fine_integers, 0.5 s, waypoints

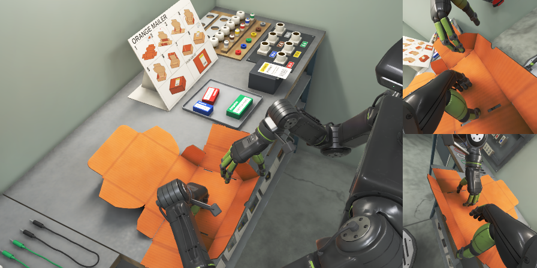R 378 -70 910, -5 1 -100, 79 61 -3, 91, tips 15 -6 124, 21 100 125, 4 100 125, -12 100 122, -28 100 105. L 463 65 837, 1 -1 -100, -7 100 -1, 57, tips 15 -10 124, 21 -82 125, 4 -81 125, -12 -83 122, -28 -85 109. Base. Camera 119 696 1797, 34 -66 -67, -89 -46 0
37822,-6975,90999,-13646,-27805,226,9090,1479,-591,12417,2099,9990,12536,400,10008,12517,-1238,10014,12177,-2772,9972,10481,46327,6519,83698,-1140,31281,-86,5686,1499,-994,12398,2061,-8214,12513,411,-8146,12492,-1223,-8264,12150,-2782,-8471,10935,0,0,0

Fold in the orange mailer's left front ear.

38968,-5739,86680,-15782,-26690,792,9197,1463,-601,12413,2095,9985,12538,405,9948,12515,-1235,10031,12175,-2772,10072,10481,46138,6772,82484,-1116,31329,6,5431,1476,-1242,12445,2059,-8105,12535,403,-8168,12555,-1225,-8246,12149,-2781,-8476,10933,-15,1,0
